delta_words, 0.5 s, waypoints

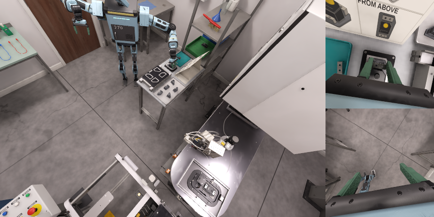R -711 1022 1365, 1 96 -28, -100 0 -4, 110. L 325 1285 1285, 24 94 -24, -69 -1 -73, 37. Base. Camera 1337, 12 88 46, 99 -14 0

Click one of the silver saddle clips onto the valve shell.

L right 1 down 14 tipright 1 close 10 B500500500
